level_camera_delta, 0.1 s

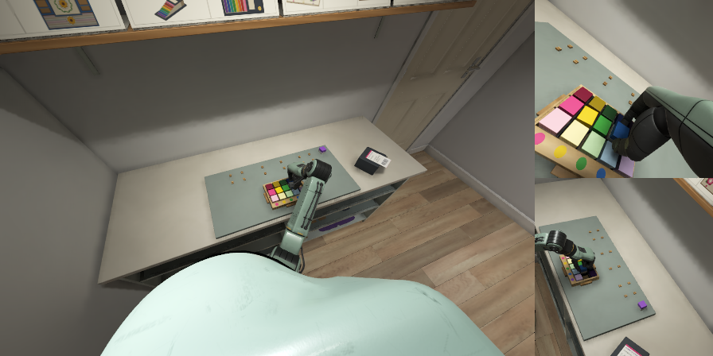R 129 718 521, 1 100 1, -32 -1 95, 15, tips 20 32 149, 21 77 150, 8 54 76, -13 51 68. Base. Camera 787, 0 79 61, 100 0 0

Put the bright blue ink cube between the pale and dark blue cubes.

R500500500500500500485t501510498i501491498m500499501r500499500 B500500500
